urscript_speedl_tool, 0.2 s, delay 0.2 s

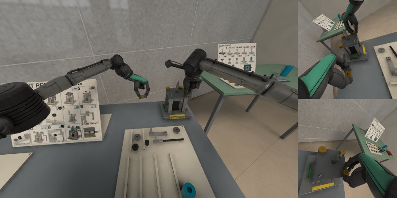R 196 288 460, 0 100 0, 50 0 87, 14, tips 13 32 124, 25 60 125, 5 63 125, -10 43 56, -22 42 51. L -40 307 473, 9 99 -14, -89 1 -47, 16, tips 15 -29 125, 23 -59 125, 6 -62 125, -10 -43 56, -22 -42 51. Base. Head 6 21. Camera 1208, -1 57 82, 100 3 0

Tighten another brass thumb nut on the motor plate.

speedl(in_tool([-0.004, 0.001, 0.000, 0.00, 0.00, 0.13]), a=5) # right
rq_move(254) # right
set_thumb([0.000, 0.000, 0.000]) # right
set_index([0.000, 0.000, 0.000]) # right
set_middle([0.000, 0.000, 0.000]) # right
set_ring([0.000, 0.000, 0.000]) # right
set_little([0.000, 0.000, 0.000]) # right
speedl(in_tool([0.000, 0.000, 0.000, 0.00, 0.00, 0.00]), a=5) # left
rq_move(251) # left
set_thumb([0.000, 0.000, 0.000]) # left
set_index([0.000, 0.000, 0.000]) # left
set_middle([0.000, 0.000, 0.000]) # left
set_ring([0.000, 0.000, 0.000]) # left
set_little([0.000, 0.000, 0.000]) # left
set_base([0.000, 0.000, 0.00])
set_head([0.00, 0.00])
